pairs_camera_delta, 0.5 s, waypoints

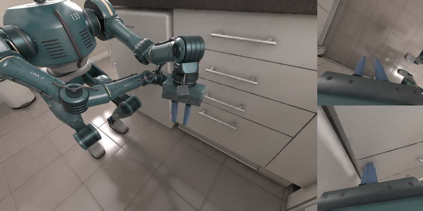R 97 -164 788, 76 -18 62, 63 43 -65, 0. L 67 44 449, -2 86 51, -91 -23 35, 26. Camera 976, -8 -73 -67

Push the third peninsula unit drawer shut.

R: position x=-13 y=+4 z=-10 rotation rx=+0.0 ry=+0.5 rz=+0.4 grip=+28 | L: position x=+0 y=+0 z=+0
